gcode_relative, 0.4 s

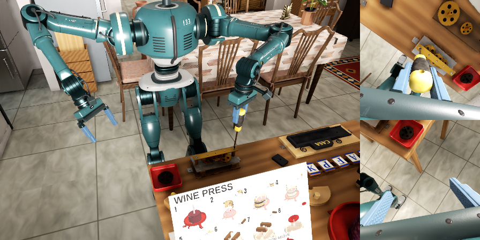R 338 -351 177, 36 37 -86, 71 -71 -1, 110. L 490 158 240, 0 0 -100, 43 -90 0, 33. Base. Camera 1154 -261 816, -76 21 -61, 28 96 -1

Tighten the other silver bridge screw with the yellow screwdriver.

T2 G91 G1 X0.5 Y-0.2 Z4.9 A-0.2 B0.4 C-32.4 S0.0
